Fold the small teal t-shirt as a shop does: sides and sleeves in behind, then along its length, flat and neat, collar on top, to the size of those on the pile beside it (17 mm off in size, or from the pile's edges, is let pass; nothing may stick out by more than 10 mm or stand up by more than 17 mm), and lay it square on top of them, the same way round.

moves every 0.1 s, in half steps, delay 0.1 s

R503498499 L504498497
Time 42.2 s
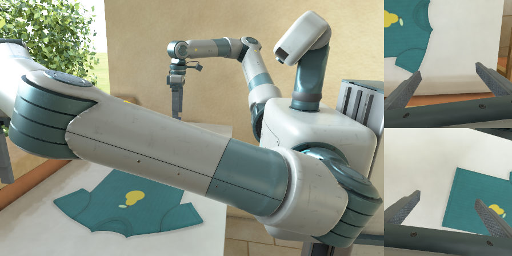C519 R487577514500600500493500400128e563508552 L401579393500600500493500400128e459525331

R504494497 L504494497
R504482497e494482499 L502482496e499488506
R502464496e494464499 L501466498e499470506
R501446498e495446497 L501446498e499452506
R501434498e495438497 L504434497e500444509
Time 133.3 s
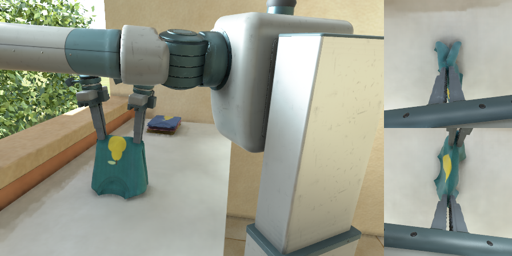C519 R455585459486599502515500599006e527528514 L423585463514599498515500599005e388505385

R503464499 L503462499
R503466499 L503466499
R503470499 L504470497
L503480499
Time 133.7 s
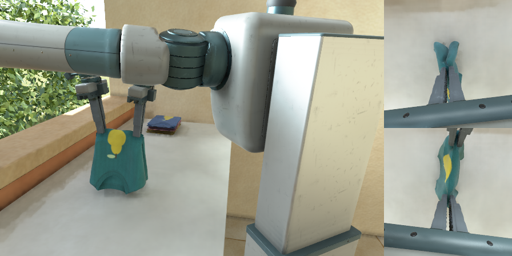C519 R455579459487599502515500599006e527524514 L423579463514599498515500599005e388504385

R503488499 L503488499
hold
hold
hold
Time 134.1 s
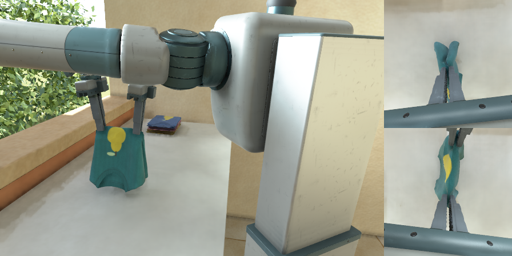C519 R455578459487599502515500599006e527523514 L423577463514599498515500599005e388503385

hold
hold
hold
hold
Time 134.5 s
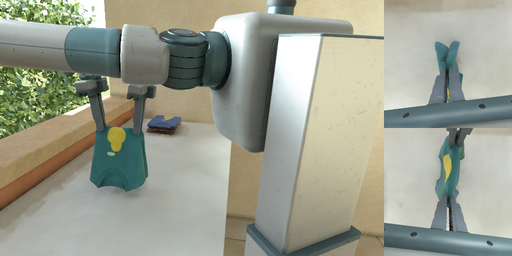C519 R455578459487599502515500599006e527523514 L423577463514599498515500599005e388503385

hold
hold
hold
B501499500
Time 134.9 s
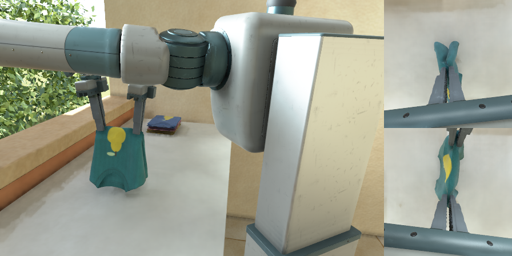C519 R455578459487599502515500599006e527523514 L423577463514599498515500599005e388503385

B505497500
B511493500
B519489500
B526484500
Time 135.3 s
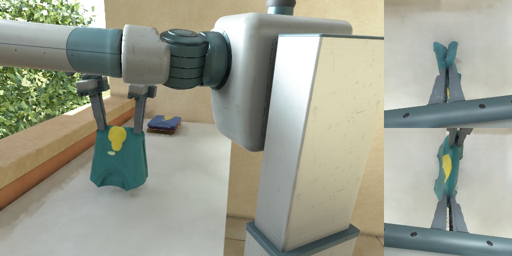C519 R455577462487599503515500599006e527523516 L424577466514599498515500599005e389503387

B533481499
B538477499
B544474500
B548471501
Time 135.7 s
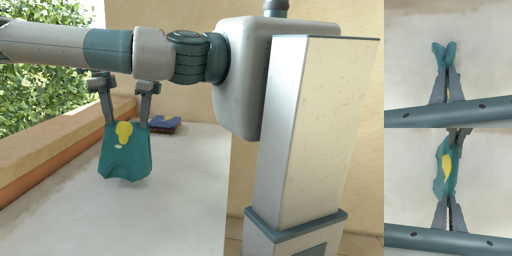C519 R457578479487599502515500599006e529523532 L426578484514599497515501599005e390503403

B553469500
B556466499
B558465500
B560464500
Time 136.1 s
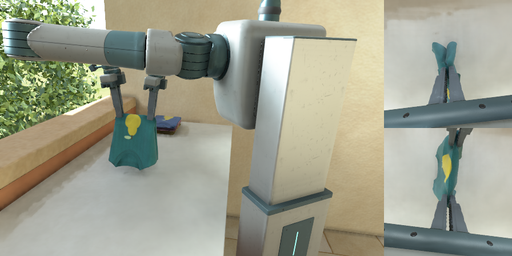C519 R460578505487599502515500599006e532523556 L429577509514599498515500599005e393503427

B561464500
B561463500
B559464500
B558465500
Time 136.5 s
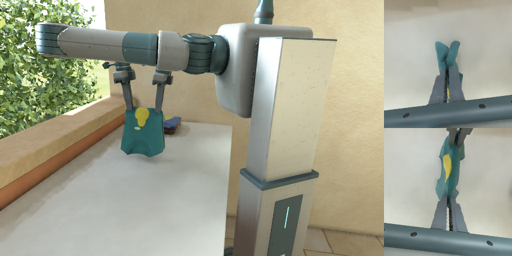C519 R464578534487599502515500599006e535523585 L432578539514599497515500599005e397503456

B555467500
B552469500
B547472499
B542475499
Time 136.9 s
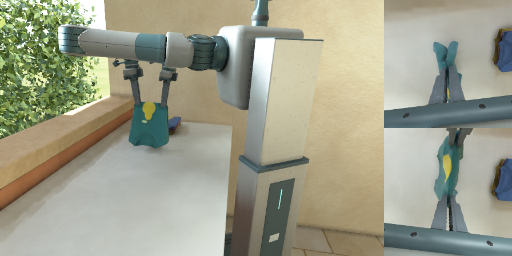C519 R467578561487599502515500599006e539523612 L436577565514599497515501599005e400503483

B537478500
B531481500
B525485500
B518489500
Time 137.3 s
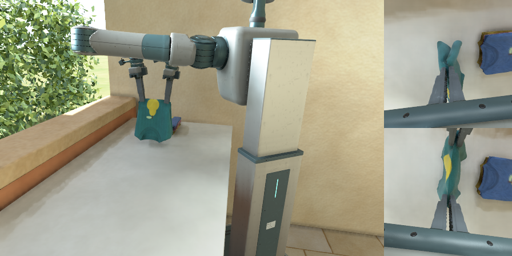C519 R469578578487599502515500599006e541523631 L438578582514599497515501599005e402503501

B511494500
hold
hold
hold
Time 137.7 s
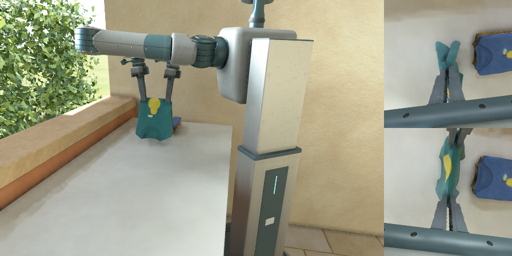C519 R470578582487599502515500599006e541523637 L438577587514599497515501599005e403503507

hold
hold
hold
hold
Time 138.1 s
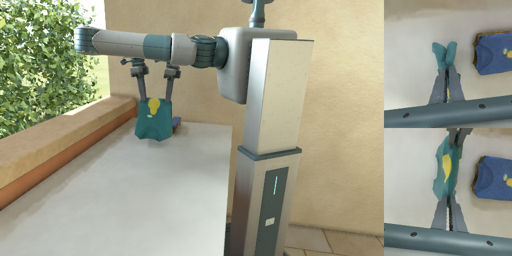C519 R470578582487599502515500599006e542523637 L438577586514599497515500599005e403503508

hold
hold
R503498499
hold
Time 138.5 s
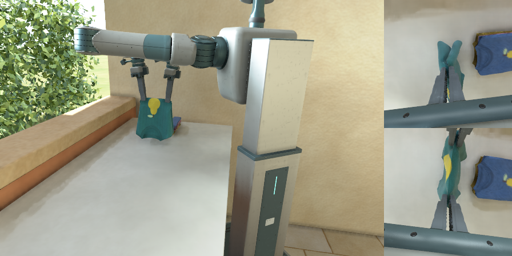C519 R470578582487599502515500599006e542523637 L438577586514599498515500599005e403503508

hold
hold
hold
B502499500
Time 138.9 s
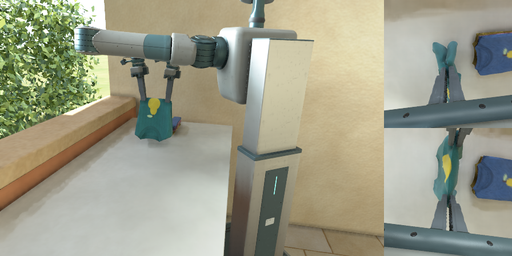C519 R470578582487599502515500599006e542523637 L438577586514599497515500599005e403503508

B510497500
B521495500
B525494500
B519495500
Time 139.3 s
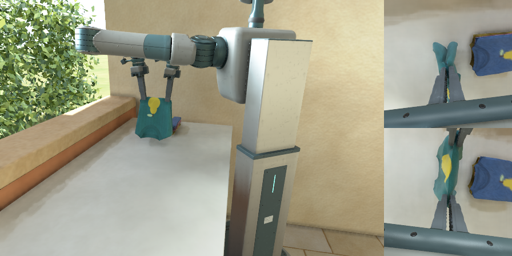C519 R469577587486599503515499599006e541523641 L437577591514599498515500599005e402503512

hold
hold
hold
hold
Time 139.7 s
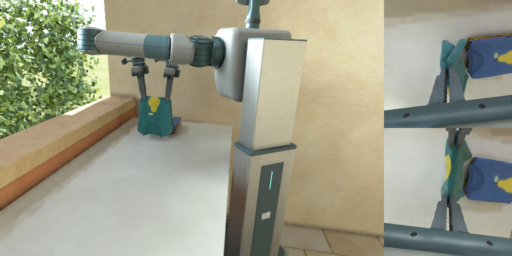C519 R468578591486599502515500599006e540523646 L437577595514599497515501599005e401503517

hold
hold
hold
hold
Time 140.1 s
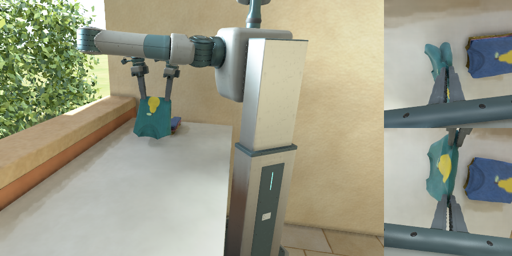C519 R468578591487599502515500599006e540523646 L437578596514599497515501599005e401503517

hold
hold
hold
hold
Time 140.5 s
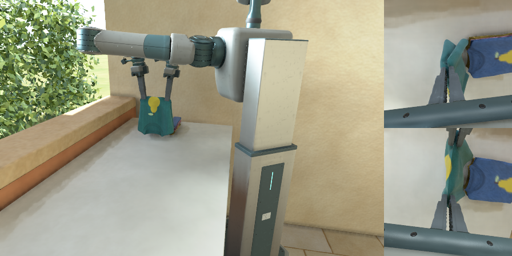C519 R468578590487599502515500599006e540523645 L437577595514599498515500599005e401503516

hold
R505498507500496500500 L504498505500498500500
R507498513500494500500 L506498510502494501500
R508498520500492500500 L507500517502492501500
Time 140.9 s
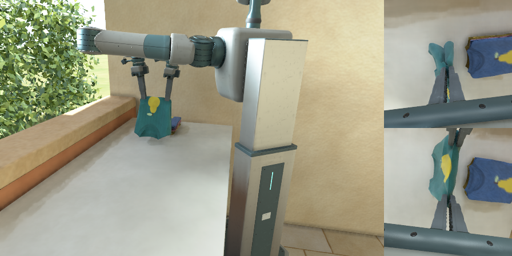C519 R468578591487599502514500599006e540523646 L437578596514599497515500599005e401503517

R509500527 L507500522
R510500532499494502500 L509502525500494500500
R509502534499494502500 L509502527500494500500
R511502535500494500500 L509502530500494500500
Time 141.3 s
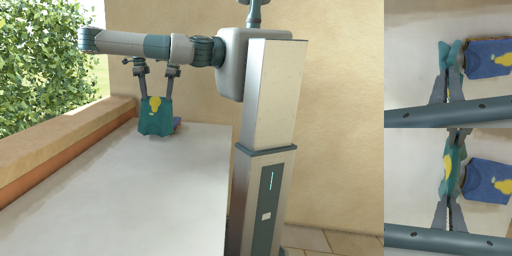C519 R469578596486599501511500599006e543523648 L438578599514599498511500599005e401503520

R510502537 L508502531
R510504537502496501500 L509502534500496500500
R509504539 L510504537
R510506541 L511504540
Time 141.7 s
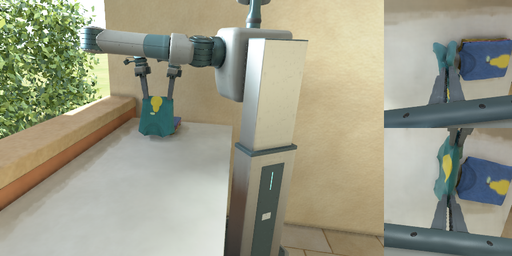C519 R470579602486599501508500600006e547523652 L439579605514599498508500600005e401503525

R510506541500500500500 L510506541
R510506541498500499500 L510506541
R510508541 L510508541
R510508541 L509508543499500502500
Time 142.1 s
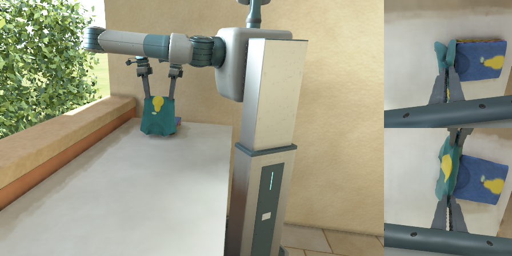C519 R472580609486599501508500600006e551524655 L440580611514599498508501600005e402502532

R509510543497500501500 L509508543e507496556
R509510543 L507508542497500501500e508494554
R510510541497500501500 L508510540
R509512539 L509512539
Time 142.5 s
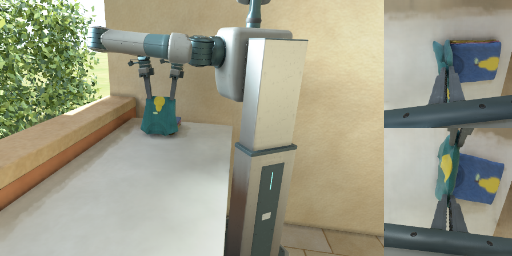C519 R473582616486599499508502600006e555525658 L441582618514599497508502600005e403502541

R508512536497500501500 L509512539497500501500
R508512536 L508512536
R508512536497500501500 L508512536497500501500
R508512533497500501500 L508512531497500501500
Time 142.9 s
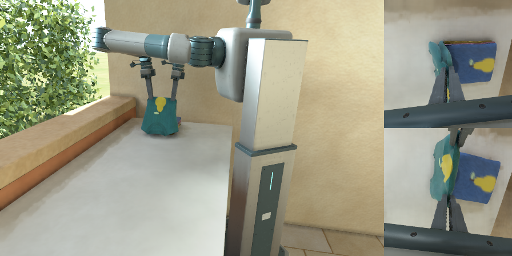C519 R474584622486599498508503600006e559526661 L442584625514599495508504600005e404502548

R508512531497500501500 L508512531497500501500
R508512529497500501500 L508510529497500501500
R507510526497500501500 L507510526497500501500
R506510523497500501500 L507510522
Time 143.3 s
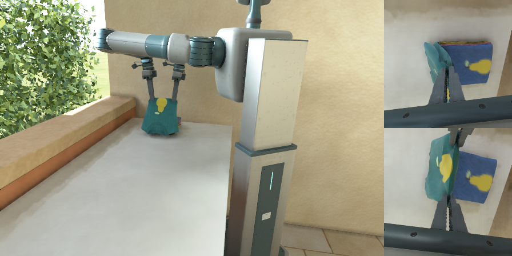C519 R475587627486599496508505600006e562528663 L443587630513599494508505600005e406503555

R505508521497500501500 L506508519497500501500
hold
L503500506
hold
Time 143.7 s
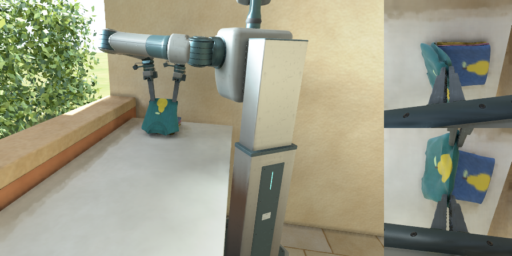C519 R475588631486599494508507599006e564529664 L443588633513599492508507599005e407504559

R503498499500500500500
hold
hold
R504502505 L504502505
R506504510497500501500 L503504511497500501500
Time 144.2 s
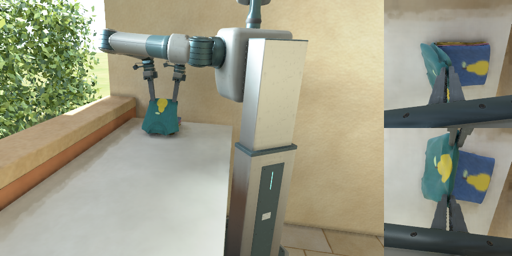C519 R475588631486599494508507599006e564529664 L443588633513599492508507599005e407504560

R507508517496500500500 L505508516496500500500
R507510522495500502500 L505510521
R506512523495500502500 L507512522495500502500
R506514523495500502500 L506514523495500502500
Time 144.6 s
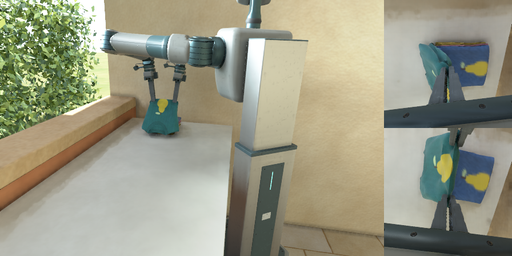C519 R475590633486599493508509599006e566531664 L444590635513599490508509599005e409505563

R506514523493500501500 L508514524495500502500
R507516526 L507516526493500501500e521508547
R508518529493500501500 L506518528493500501500e523510550
R508520529493500501500 L508520529493500501500e525510551
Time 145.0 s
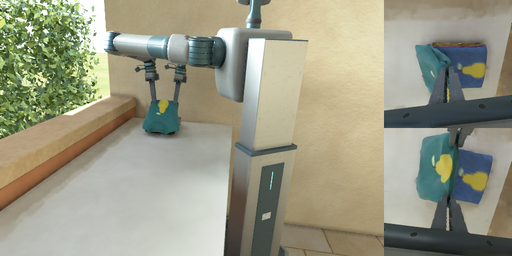C519 R476592637485598489508512599006e569533665 L444592640513598487508512599005e411506569

R508522531493500501500 L508522529493500501500
R507522531493500501500 L508520531493500501500
R507522531493500501500 L507522531492500503500
R508524529490500502500 L508524529492500503500
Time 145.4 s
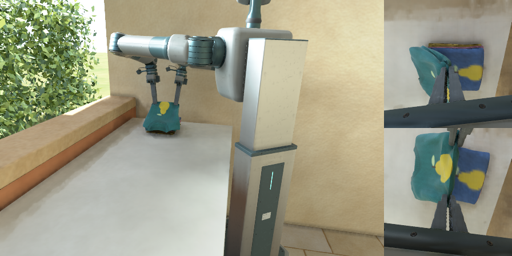C519 R477596642485598485508516598006e571535666 L445596645513598483508517598005e415508577

R508524529490500502500 L508524529492500503500
R508526529490500502500 L508526529490500502500
R508526529490500502500 L508526529490500502500
R508526529490500502500 L509526527490500502500
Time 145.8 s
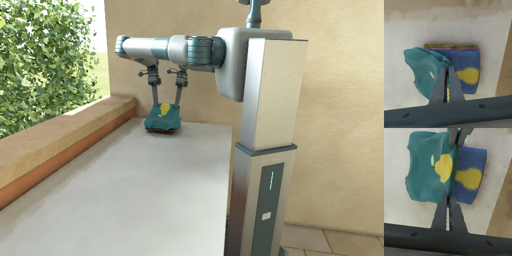C519 R478600647485597480507522597006e573538666 L446600650512597478508522597005e420511584

R509526527492500503500 L507526526492500503500
R508526524493500501500 L507526526493500501500
R508524524493502501500 L507524526493500501500
R506524523 L508522524495500502500
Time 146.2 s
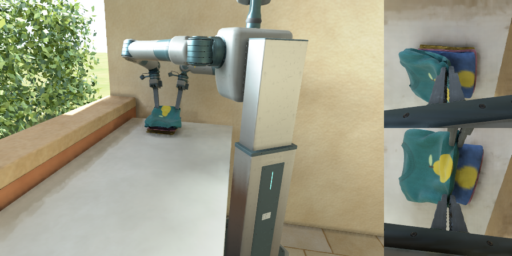C519 R478605652484595475507527596006e575541666 L447605654512595472508527596005e426515592

R506522523495500502500 L507522522495500502500
R507522522496500500500 L507520522
R506518519496500500500 L506518519496500500500
R504516518496500500500 L505518516
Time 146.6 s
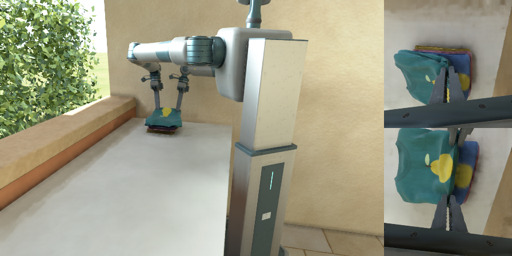C519 R479609656484594471507530595006e575543665 L447609658511594469507530595005e431519598

R505514516 L505514516497500501500
R504512513497500501500 L504512513
R504508509 L504508509497500501500
hold
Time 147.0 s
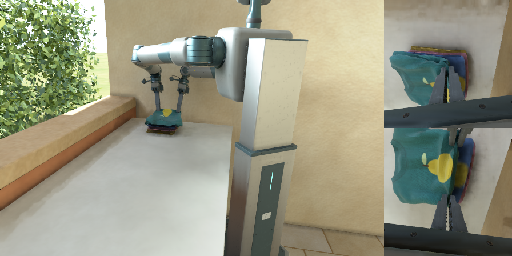C519 R479612659484594469508532594006e575545665 L448612661512594468507532595005e436521602

hold
hold
hold
hold
R502492492502500501500 L502490492502500501500e499490502
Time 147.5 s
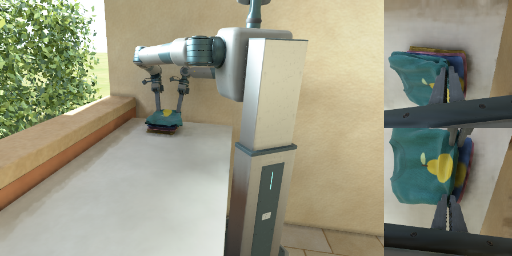C519 R479613659484594469508532594006e575545664 L448613662512594467507533594005e437522603

R502484488 L500482487504500502500
R501476480504500500500 L499474479504500500500
R500470478507500499500 L499470477507500499500
R498468474507500499500 L500468475507500499500
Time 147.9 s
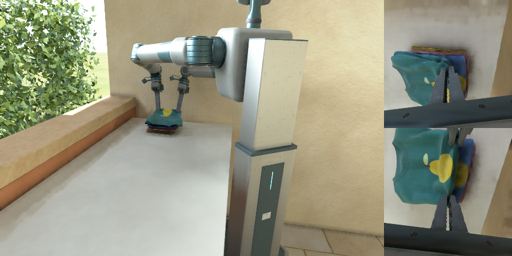C519 R479611658484594471508531595006e575544665 L447610660511594469507531595005e434519601

R498466474507500499500 L499466472507500499500
R499464472507500499500 L500464470507500499500
R500462470509500500500 L500460470508500497500
R501458469509500500500 L501458469510500498500
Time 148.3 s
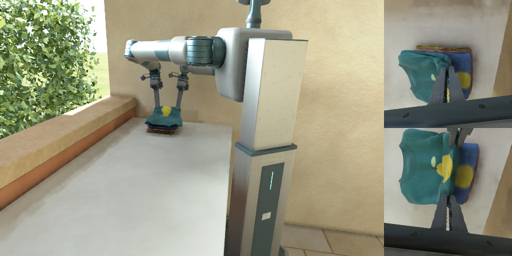C519 R479605654484596475508526596006e575541666 L447605656511596473507526596005e428515594

R501456467510500498500 L499456468510500498500
R500454466510500498500 L501454467510500498500
R501454464510500498500 L501454464510500498500
R499454463512500499500 L501452464512502499500e468470449
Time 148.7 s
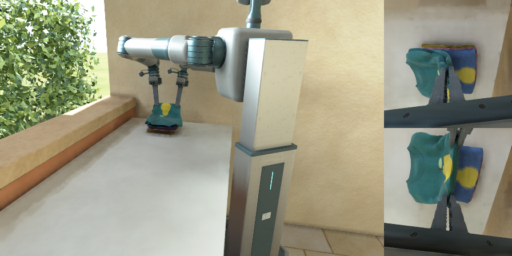C519 R478599648485597481508521598006e574537667 L446599651512597479508520598005e421511586

R502452462512500499500 L502452462512502499500e469470448
R502452458512502499500 L501452460512502499500e470472446
R502452458512502499500e478474495 L502450458512500499500e471476442
R501452455512502499500e474476493 L501452455513500498500e471478440
